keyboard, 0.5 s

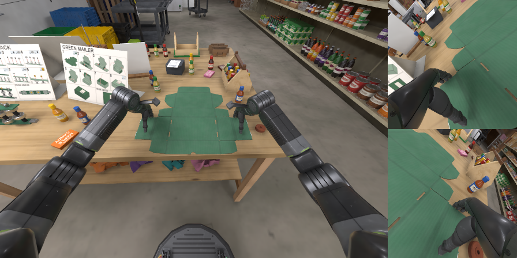R 223 521 503, 0 100 -7, 0 7 100, 96, tips 15 -12 123, 21 106 124, 4 107 125, -13 107 122, -28 104 102. L -229 518 506, 0 99 -12, 0 -12 -99, 96, tips 15 12 123, 21 -106 124, 4 -107 125, -13 -107 122, -28 -104 102. Base. Head 0 46. Camera 1380, 0 75 66, 100 0 0

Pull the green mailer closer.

R> d2 s60 middle 0 -1 1 L> d2 s67 q1 middle 1 1 1
